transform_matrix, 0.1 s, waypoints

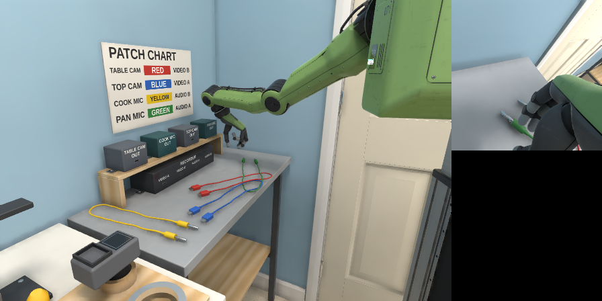R 464 -546 877, 11 -4 -99, -97 -24 -10, 27, tips 15 26 124, 24 68 126, 7 68 125, -10 40 66. Base. Camera 279 503 1174, 20 -94 -29, -98 -20 -1
matrix: 0.236 -0.965 0.110 0.464 -0.970 -0.242 -0.040 -0.546 0.065 -0.098 -0.993 0.877; gripper: 0.027; thumb: 0.015 0.026 0.124; index: 0.024 0.068 0.126; middle: 0.007 0.068 0.125; ring: -0.010 0.040 0.066
base: 0.000 0.000 0.000

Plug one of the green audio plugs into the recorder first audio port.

matrix: -0.003 -0.999 -0.047 0.419 -0.999 0.001 0.039 -0.533 -0.039 0.047 -0.998 0.859; thumb: 0.015 0.025 0.125; middle: 0.006 0.068 0.125; ring: -0.010 0.039 0.067
